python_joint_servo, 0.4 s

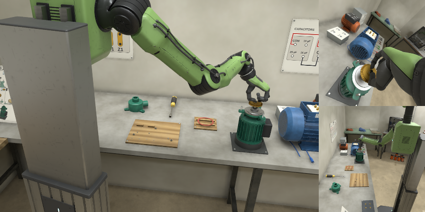R joints 26 37 65 -79 65, 519 -564 213, -1 0 -100, 20 -98 0, 4, tips 14 33 106, 22 59 109, 7 45 74, -10 41 66. Torso joints 923. Base. Camera -686 -543 767, 83 31 -46, 35 -94 2
arm.servo_j([0.448, 0.653, 1.138, -1.381, 1.137])
arm.gripper.move(0.004)
arm.move_thumb(0.014, 0.033, 0.106)
arm.move_index(0.022, 0.059, 0.109)
arm.move_middle(0.007, 0.045, 0.074)
arm.move_ring(-0.010, 0.041, 0.066)
torso.move(0.923)
base.move(0.000, 0.000, 0.000)

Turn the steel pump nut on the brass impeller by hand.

arm.servo_j([0.447, 0.654, 1.139, -1.381, 1.138])
arm.gripper.move(0.000)
arm.move_thumb(0.011, 0.040, 0.105)
arm.move_index(0.024, 0.049, 0.107)
arm.move_ring(-0.010, 0.041, 0.065)
